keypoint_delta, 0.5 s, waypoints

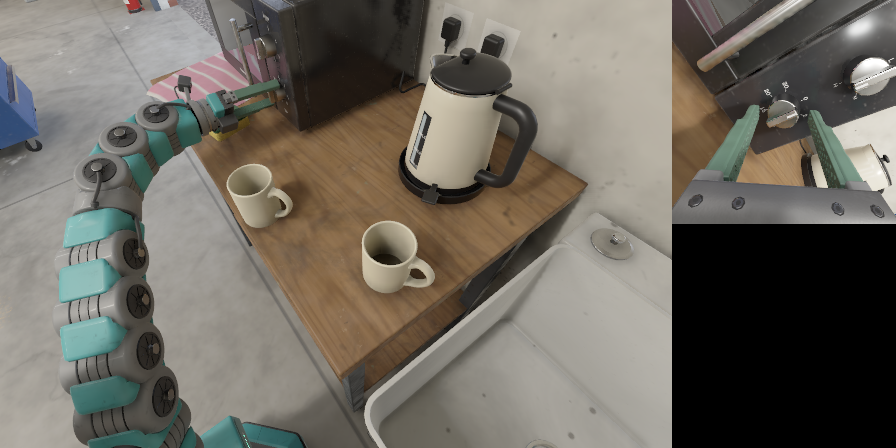R -169 387 639, 79 11 61, 41 -83 -38, 58. Camera 1386, -5 81 59, 100 6 0

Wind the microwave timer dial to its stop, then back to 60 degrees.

R510502506497498502498499502
